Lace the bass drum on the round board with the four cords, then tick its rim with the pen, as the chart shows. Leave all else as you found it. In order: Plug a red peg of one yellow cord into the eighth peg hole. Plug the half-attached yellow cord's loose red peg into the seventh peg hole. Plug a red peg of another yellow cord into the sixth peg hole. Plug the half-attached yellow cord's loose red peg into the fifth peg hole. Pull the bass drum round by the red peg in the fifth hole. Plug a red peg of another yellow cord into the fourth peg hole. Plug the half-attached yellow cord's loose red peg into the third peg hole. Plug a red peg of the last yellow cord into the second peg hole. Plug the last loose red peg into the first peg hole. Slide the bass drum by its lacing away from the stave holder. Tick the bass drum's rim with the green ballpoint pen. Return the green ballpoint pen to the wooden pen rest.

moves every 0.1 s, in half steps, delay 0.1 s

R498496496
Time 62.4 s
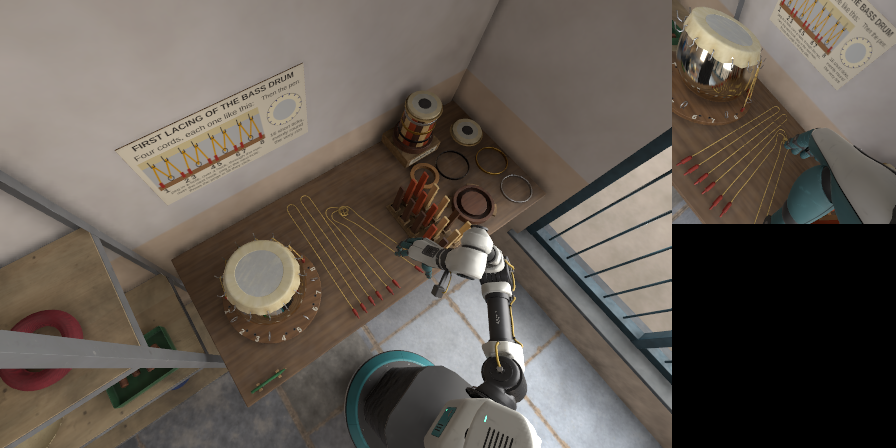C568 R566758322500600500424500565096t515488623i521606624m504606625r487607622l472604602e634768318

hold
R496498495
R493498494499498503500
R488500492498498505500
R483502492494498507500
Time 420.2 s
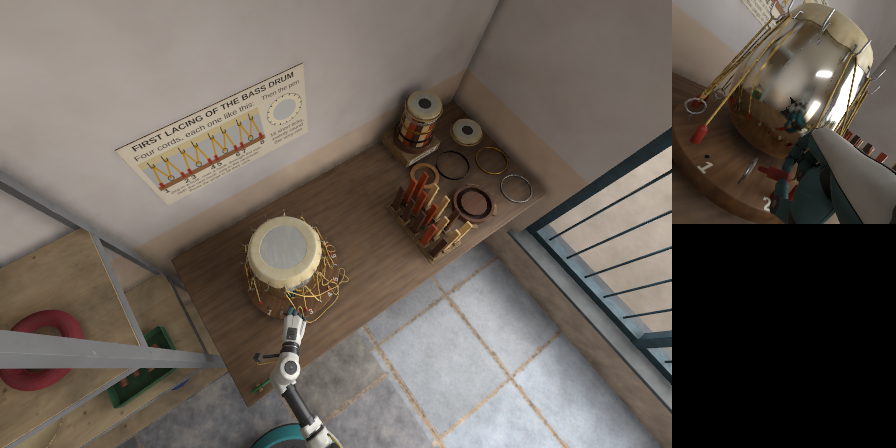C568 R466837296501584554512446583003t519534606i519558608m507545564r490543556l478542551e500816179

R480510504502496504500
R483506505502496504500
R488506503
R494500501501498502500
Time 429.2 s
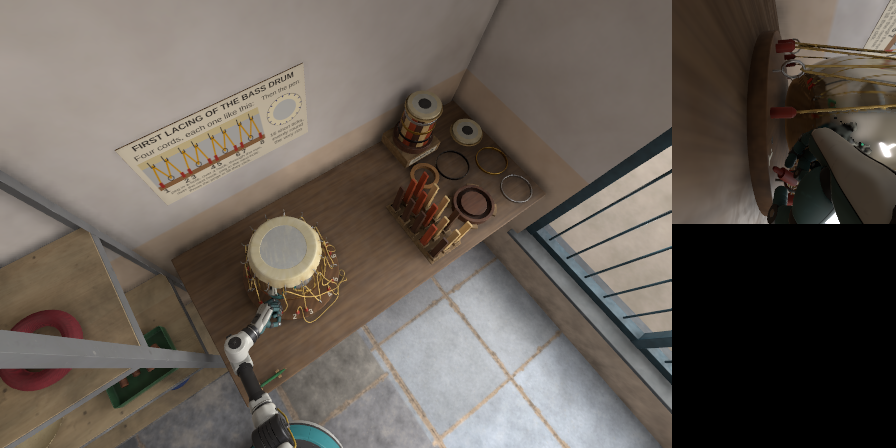C568 R456844298576563516499477597014t517527606i517567608m506543574r490540566l478539560e459793201

Rt500504500
Ri500495500
Rt500502500i500495500
Rt500502500i500495500
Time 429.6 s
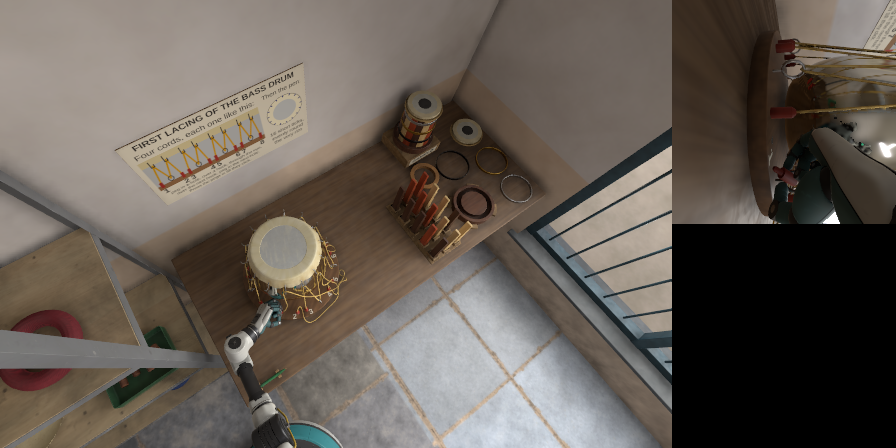C568 R456844298576563516499477597006t517531606i518561608m506543574r490540566l478539560e459793201

Rt500503500i500495500
Rt500501500i500499500
Rt501502498i501496497m500500499r500500499l501500499
Rt501506496i502493495m501500497r500500497l501500497
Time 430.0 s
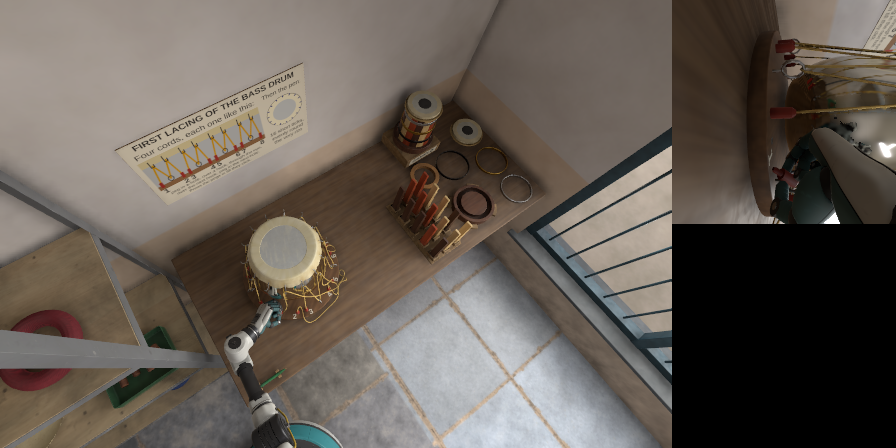C568 R456844298576563516499477597004t517533607i518559609m506543574r490540566l478539560e459793201

Rt501508496i502491495
Rm500500497r500500497
Rt500508497i501491496m500500497r500500497l500500498
Rm500500497l501500498
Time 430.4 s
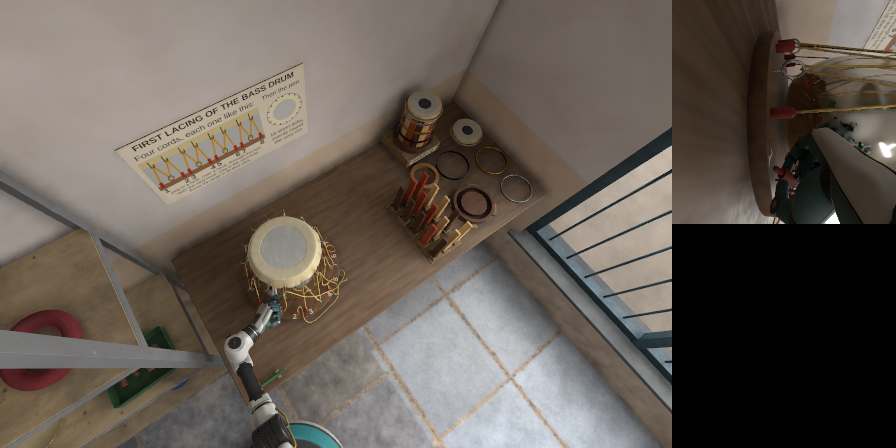C568 R456844298576563516499477597001t518534605i519557607m506543571r491540562l479539557e459793201

Rm500500497r500500497l501501498
Rm500500497r500500497l500501498
hold
Rm500500497r499501497l500500498
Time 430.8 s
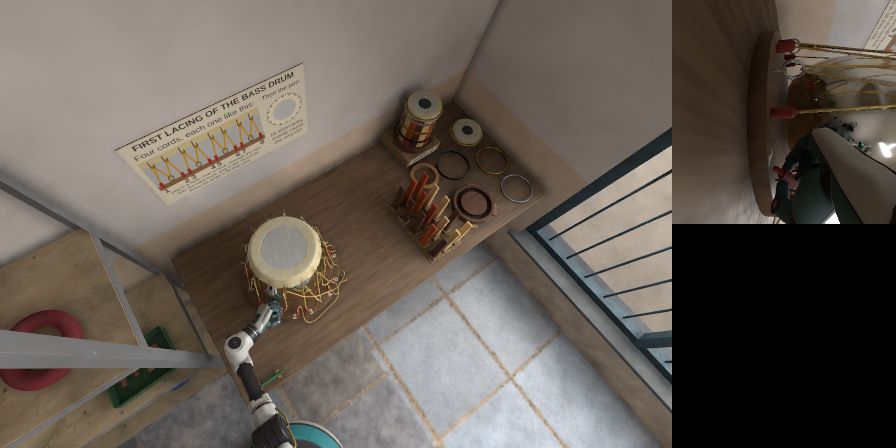C568 R456844298576563516499477597001t518534606i519557607m507543567r491540559l479540554e459793201

hold
R497494497502500506500m500501497l500501498
R495492498505500511500
R490492498507500517500
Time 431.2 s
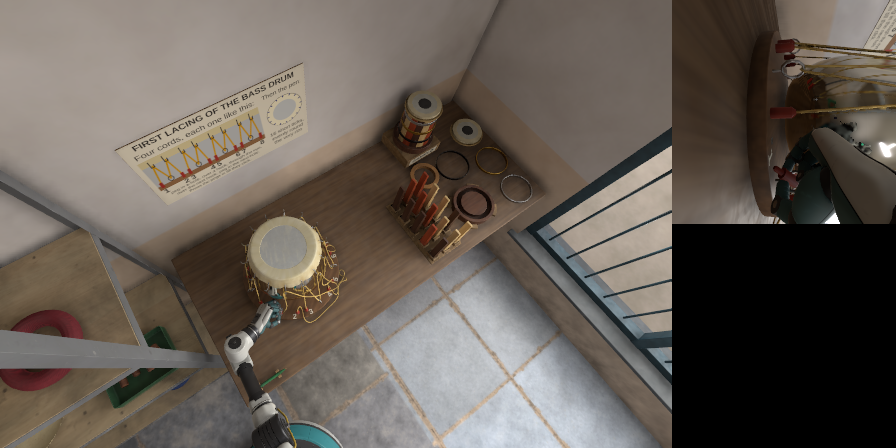C568 R455844299574565516499476597001t518534606i519557607m507544564r490541557l478541552e460794200

R490492498509498520500m500501499r500502499
R488494498509498520500
R488494498509500520500
R487492499510500522500
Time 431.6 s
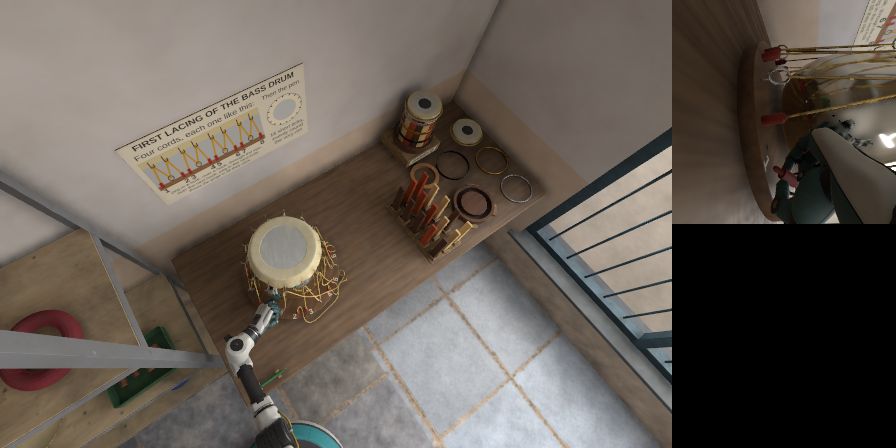C568 R453843299565573521502471596002t518534606i519557607m507545563r490543556l478541551e462798197

R487492499510498524500
R484488498512498528500
R480484498515498529500
R476478495516498532500
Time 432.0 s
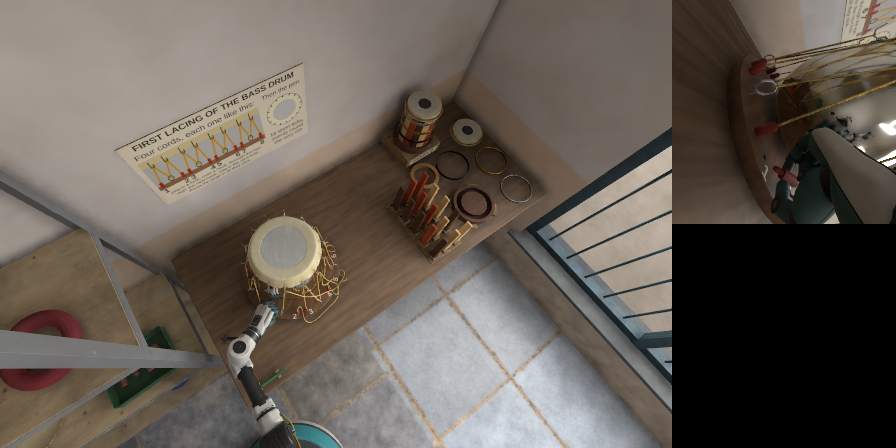C568 R449842299550582527507465593002t518534606i519557607m507545563r490543556l478541551e465802194

R477474492517498534500
R478468490516498537500
R482468488515498535500
R487470490512498528500
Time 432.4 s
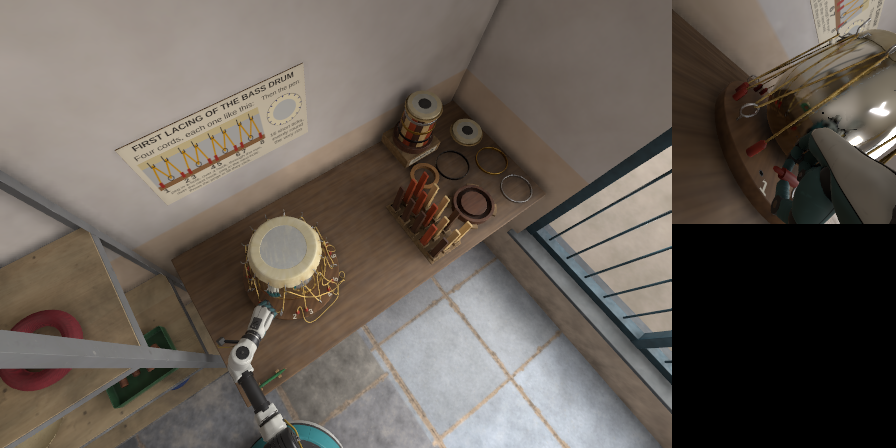C568 R444838299529588537515457589002t518534606i519557607m507545563r490543556l478541551e468807189

R491478493509500520500
hold
hold
hold
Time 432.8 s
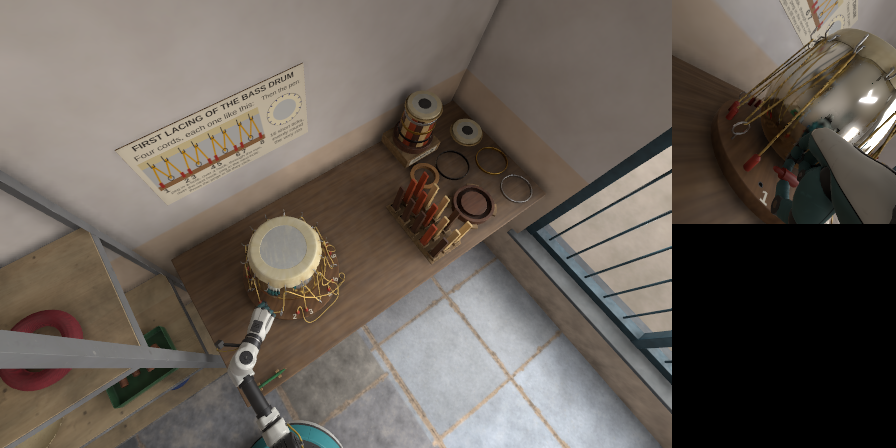C568 R442835298518589542520455587002t518534606i519557607m507545563r490543556l478541551e469808187

hold
hold
hold
hold
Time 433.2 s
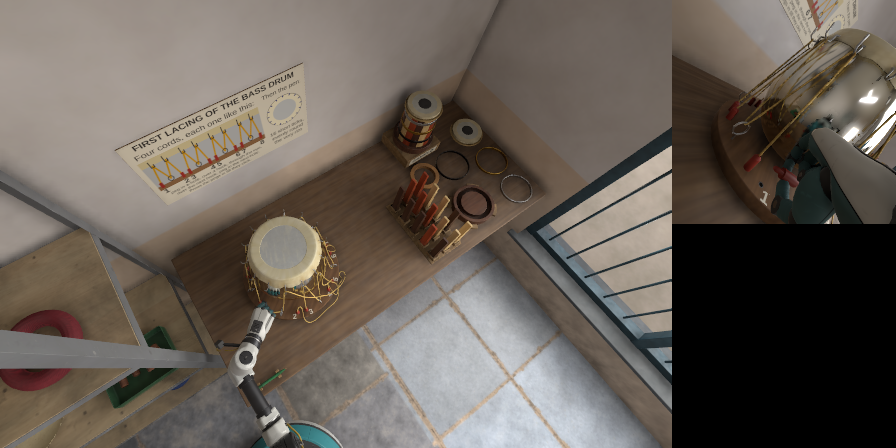C568 R442835298518589542520455587002t518534606i519557607m507545563r490543556l478541551e469808187

hold
R495494483
R491492469
R489494455496502500500
